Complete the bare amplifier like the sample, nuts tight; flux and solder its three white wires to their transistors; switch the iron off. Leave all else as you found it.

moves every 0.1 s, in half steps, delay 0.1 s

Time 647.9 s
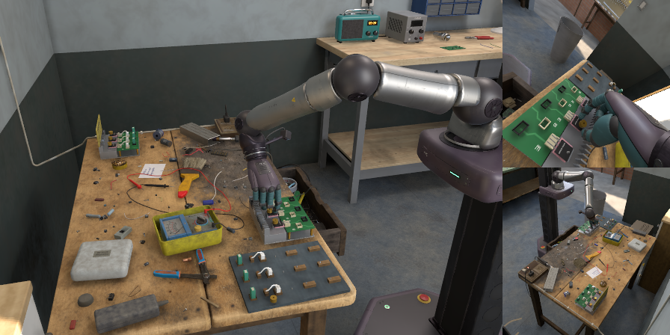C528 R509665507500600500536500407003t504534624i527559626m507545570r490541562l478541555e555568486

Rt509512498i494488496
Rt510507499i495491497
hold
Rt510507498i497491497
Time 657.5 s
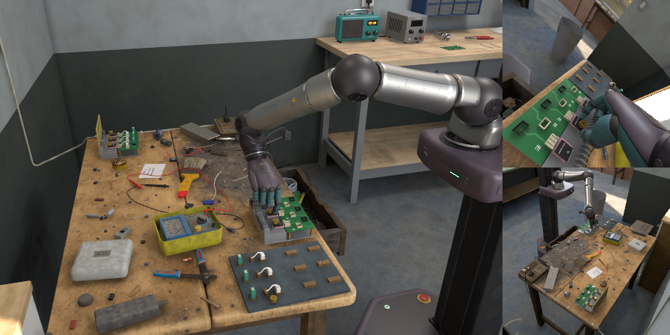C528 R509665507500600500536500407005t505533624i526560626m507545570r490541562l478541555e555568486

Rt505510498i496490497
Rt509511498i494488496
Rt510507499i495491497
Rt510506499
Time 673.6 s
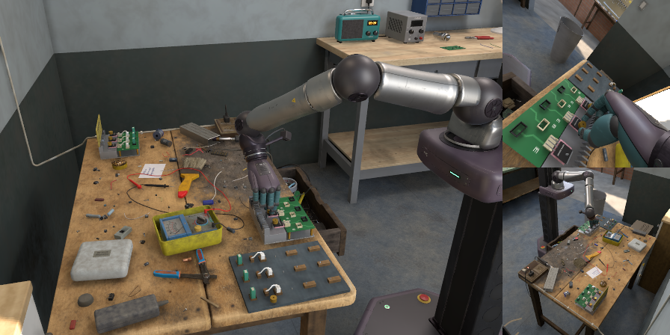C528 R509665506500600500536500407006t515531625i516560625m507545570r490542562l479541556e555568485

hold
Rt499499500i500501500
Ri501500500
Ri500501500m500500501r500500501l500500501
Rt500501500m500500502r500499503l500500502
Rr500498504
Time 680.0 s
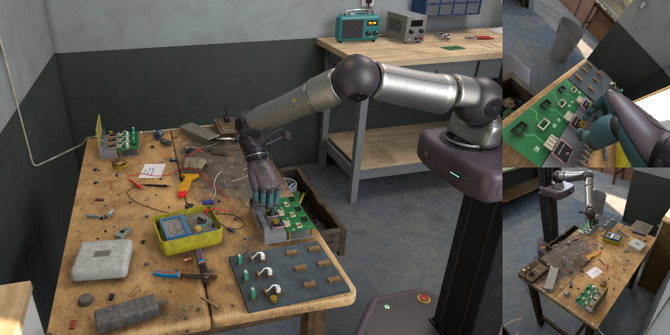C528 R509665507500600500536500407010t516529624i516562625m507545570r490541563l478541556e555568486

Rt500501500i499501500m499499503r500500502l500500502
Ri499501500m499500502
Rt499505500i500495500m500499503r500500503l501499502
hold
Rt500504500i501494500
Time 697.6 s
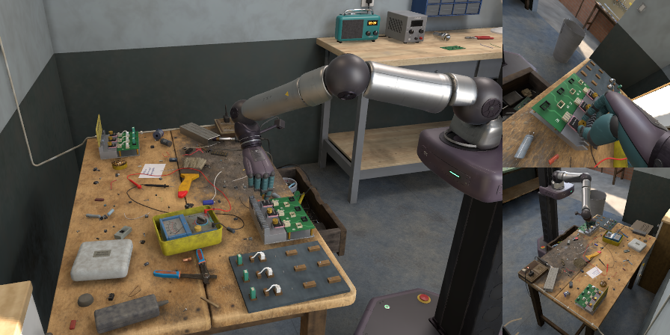C528 R505662520500600500537500407002t516535624i516559626m507545563r490543556l478541551e552570495

R500508500
R503510500
R503512500
R503510500
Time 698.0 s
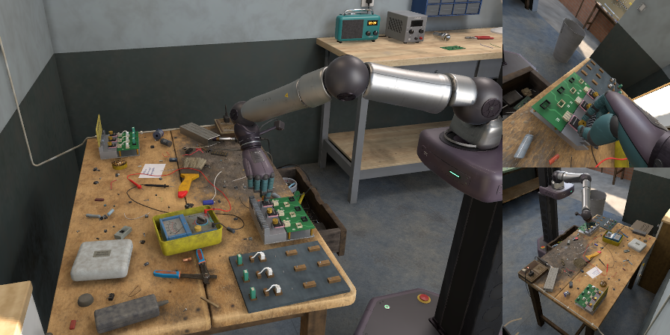C528 R505663520500600500537500407002t516535624i516559626m507545563r490543556l478541551e552571496

hold
R502502501
hold
hold
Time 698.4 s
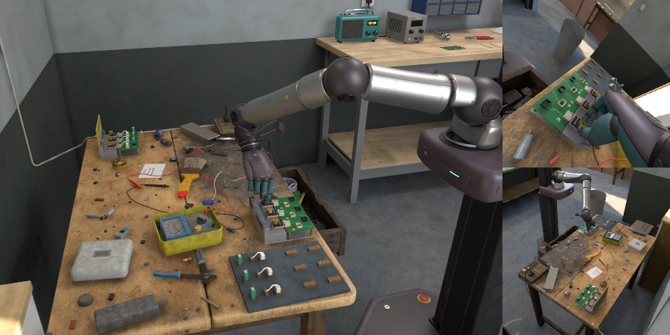C528 R505664520500600500537500407002t516536624i516560626m507545563r490543556l478541551e552571496

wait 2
Rt501506498i501494498m500500501r500500501l500500501
Rt500496500i500504500m500500502r500499502l500500502
Rt499495500i501504500m500500503r500499502l500499502
Rt495497500i505503500r500499502l501499502
Rt491501500i509499500m500500502r500500502
Rt489505500i510496500m500500502l501500502
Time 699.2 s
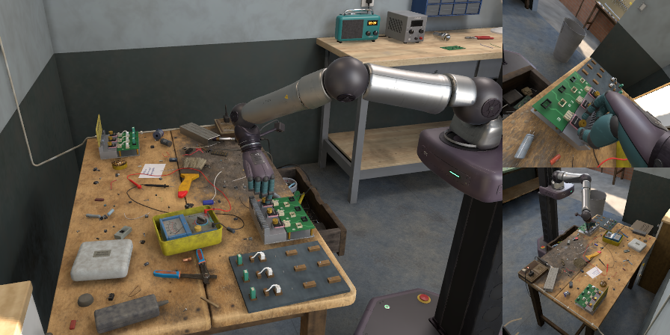C528 R505664520500600500537500407008t513532624i519564626m507545566r490542559l478541554e552571496

Rt493506500i507494500r500500501
Rt500508500i501492499m500500502r500500501
Rt507511499i496489498
Rt510512498i494488496r500500501l500500501
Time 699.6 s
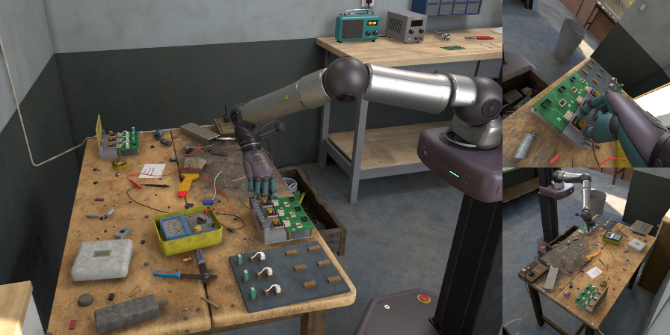C528 R505664520500600500537500407000t506539625i527556625m507545568r490542560l479541555e552571496

Rt510507499i495492497
Rt510507498
Ri496492497
Rt510509497i496491496m500500501
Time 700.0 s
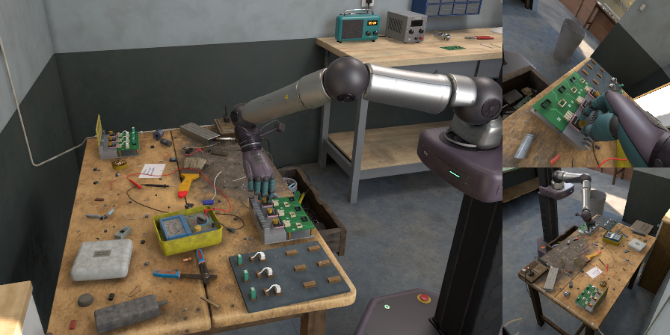C528 R505664520500600500537500407000t508539625i524557626m506545569r490542561l478541556e552571496

Rt510510496
Ri497489496
Rt509512495i497488495
Rr500500501
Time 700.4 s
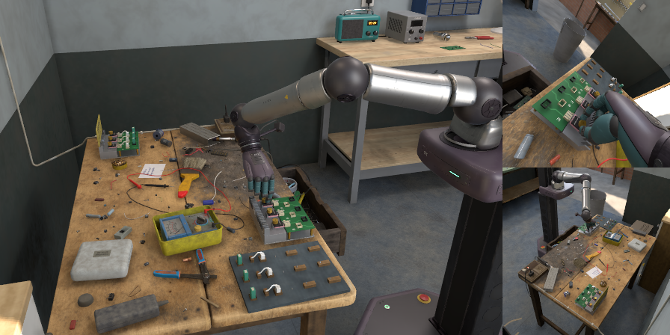C528 R505664520500600500537500407001t513536625i520559626m506545570r490542561l478541556e552571496

hold
Rt502499500i498501500
Rt502496500i499504500
Rt501496500i499504500
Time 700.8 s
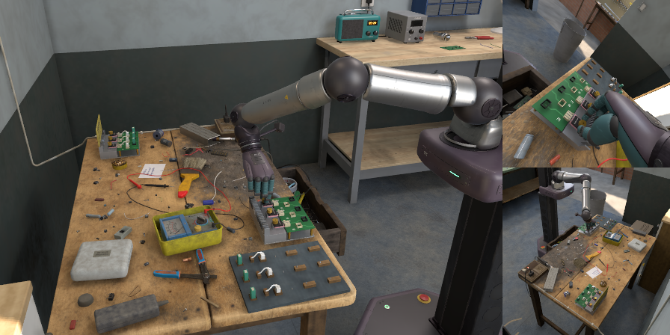C528 R505664520500600500537500407003t516535625i516561626m507545570r490542562l478541556e552572496

Rt497497500i503503500
Rt491500500i507500500
Rt488503500i511496500
Rt490506500i510495500
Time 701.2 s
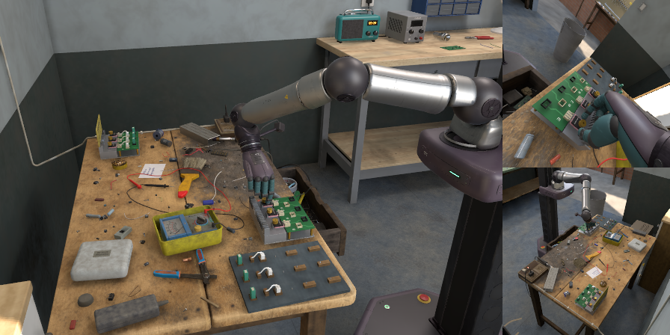C528 R505664520500600500537500407007t511532625i521564626m507545570r490542562l478541556e552571496

Rt497507499i504493499
Rt504510499i497490498
Rt509512498i494488497
Rt510508499
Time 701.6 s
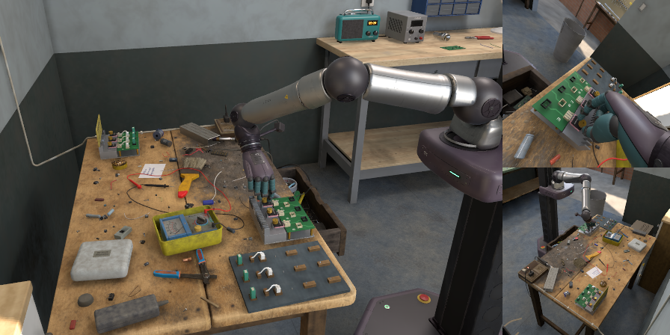C528 R505664520500600500537500407000t506540624i526556625m507545570r490542562l478541556e552571496

Rt510507499i496491497
hold
Rt510509497i496491496
hold
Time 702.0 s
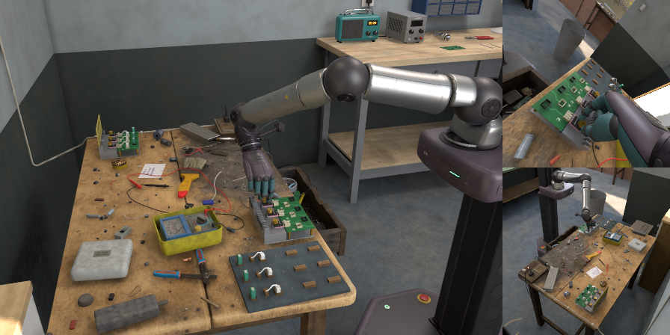C528 R505664520500600500537500407000t509538625i523557626m507545570r490542562l478541556e552571496

Rt510510496i496490495
Rt510511496i496489496
hold
Rt508513496i498487496
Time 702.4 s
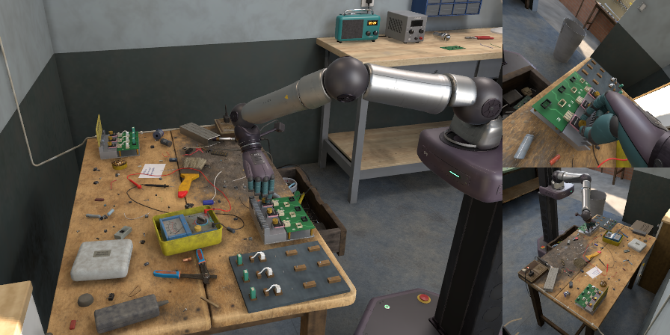C528 R505664520500600500537500407001t513536625i518560626m507545570r490542562l478541556e552571496

Rt503500500i498500500
Rt502497499i499502499
Rt502495499i500504499
Rt499496499i501503499
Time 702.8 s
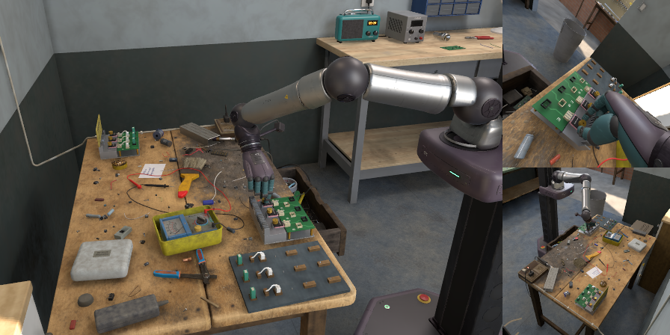C528 R505664520500600500537500407005t516534625i515562626m507545570r490542562l478541556e552571496

Rt494498500i506501500
Rt489503500i510498500
Rt489506500i511495500
Rt493507500i506494500
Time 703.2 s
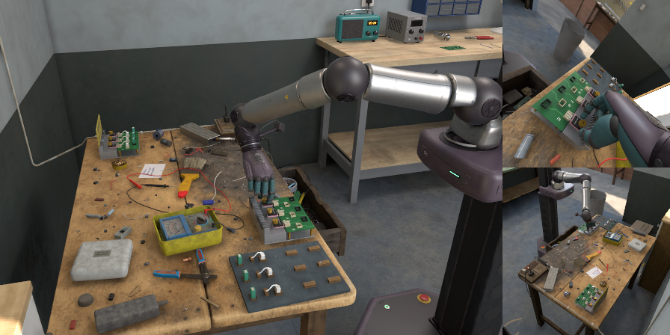C528 R505664520500600500537500407006t508533624i524563626m507545570r490542562l478541556e552571496

Rt501508500i499492499
Rt508511498i495489497
Rt510512498i495488497
Rt510507499i496491498
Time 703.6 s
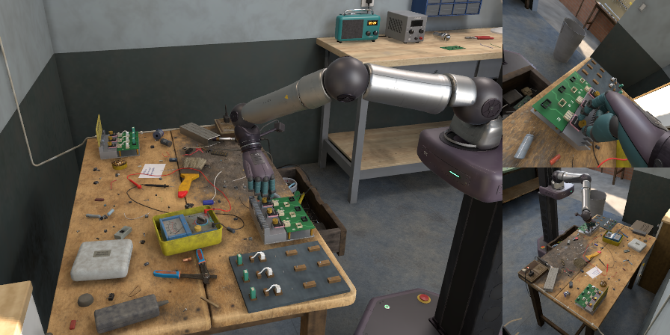C528 R505664520500600500537500407000t507540624i525556625m507545570r490542562l478541556e552571496

Ri496491497
Rt510508498i496491496
Rt510509497i496490496
Rt510510496i496490495
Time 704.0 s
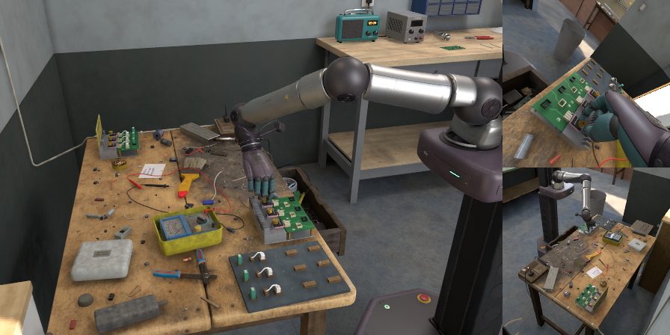C528 R505664520500600500537500407000t509538625i523557626m507545570r490542562l478541556e552571496

Rt510511496i496489495
Ri497488495
Rt509513496
Rt508513495i500487496
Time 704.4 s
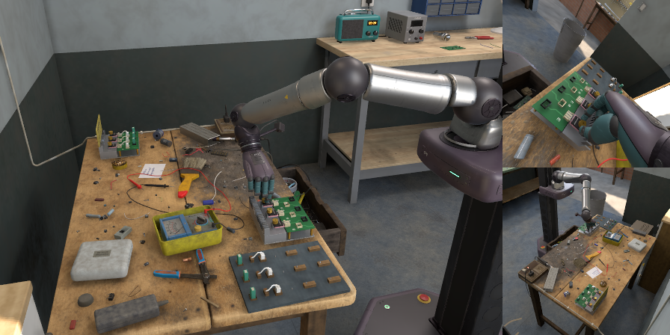C528 R505664520500600500537500407001t513536625i518559626m507545570r490542562l478541556e552571496

Rt504498500i498501500
Rt503495500i498504500
Rt501496500
Rt496497500i504502500
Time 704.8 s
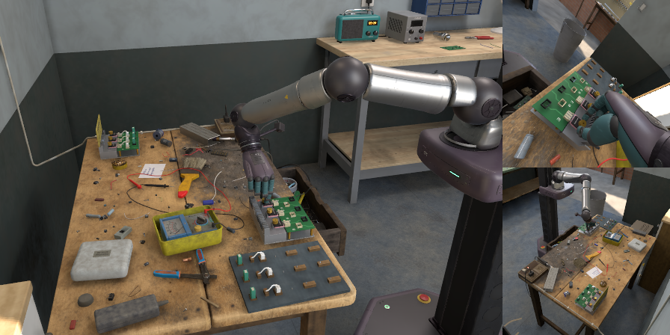C528 R505664520500600500537500407006t517533625i515562626m507545570r490542562l478541556e552571496

Rt491501500i509500500
Rt488504500i511497500
Rt491506499i508495499
Rt498508499i502493499
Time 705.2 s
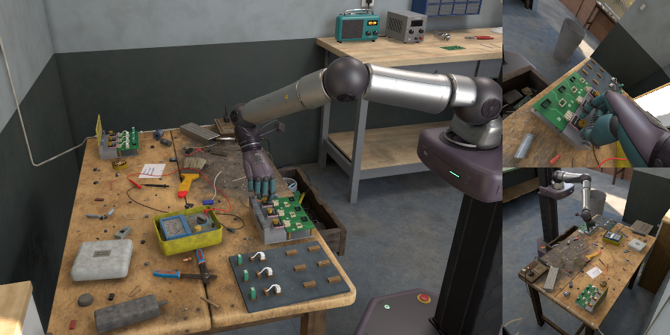C528 R505664520500600500537500407003t505535625i527560626m507545570r490542562l478541556e552571496

Rt506510499i497490498
Rt510512498i495488497
Rt510507499i495491497
hold
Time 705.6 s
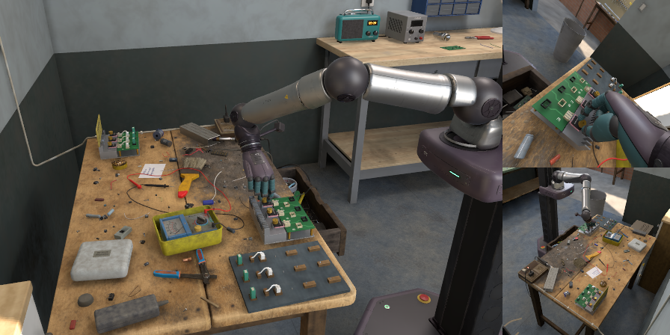C528 R505664520500600500537500407000t508539625i525556626m507545570r490542562l478541556e552571496

Rt509508498
Rt510509497i497491496
Ri496490496
Rt510510496
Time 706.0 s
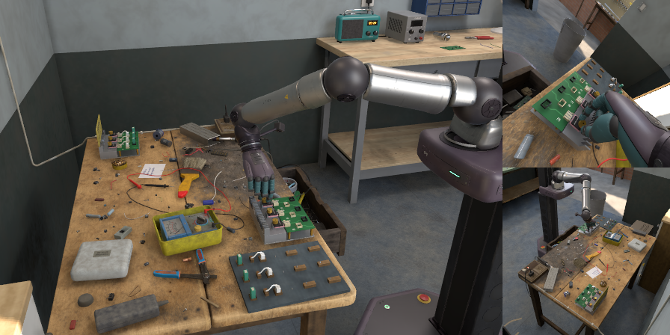C528 R505664520500600500537500407000t510538625i522558626m507545570r490542562l478541556e552571496

Rt510511496i497488496
Rt509513495i498488495
hold
Rt503499500i498500500
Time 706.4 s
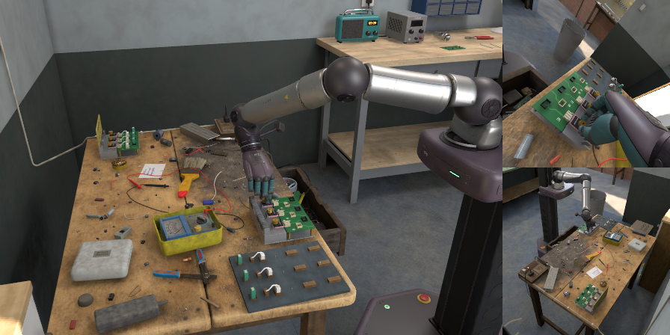C528 R505664520500600500537500407001t515536625i517560626m507545570r490542562l478541556e552571496

Rt502496500i499503500
Rt501495500i499504500
Rt498497500i502503500
Rt492499500i506501500
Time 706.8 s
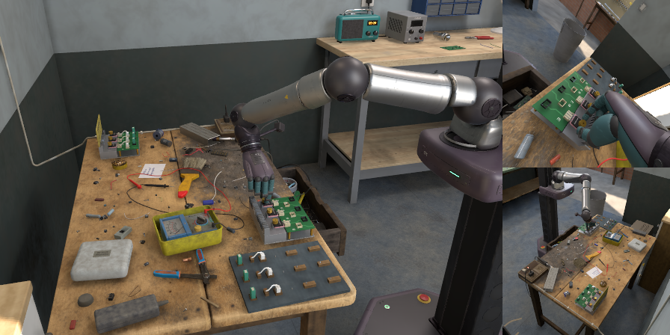C528 R505664520500600500537500407007t517532625i516563626m507545570r490542562l478541556e552571496

Rt488503500i510497500
Rt489506500i510495500
Rt495507499i505494499
Rt503510499i499491498
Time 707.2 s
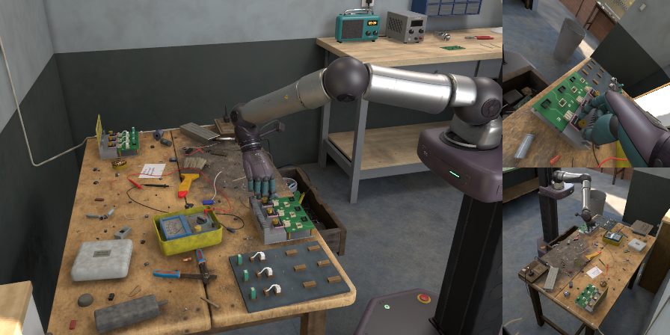C528 R505664520500600500537500407001t504536625i527559626m507545570r490542562l478541556e552571496

Rt509512498i495488497
Rt510511498i495488497
Rt510507499i496491497
Rt510507498
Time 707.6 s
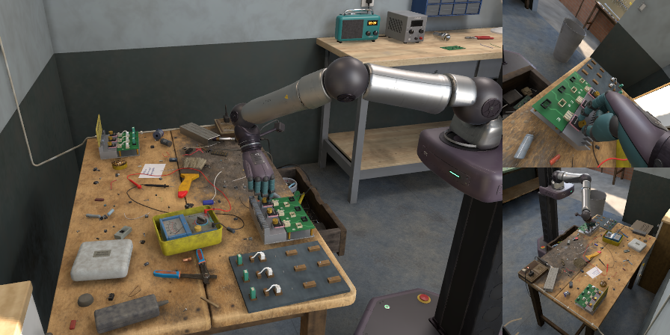C528 R505664520500600500537500407000t507540625i525556626m507545570r490542562l478541556e552571496

Ri496491496
Rt510509497i495491496
R502500501t510510496
Rt510511496i496489496
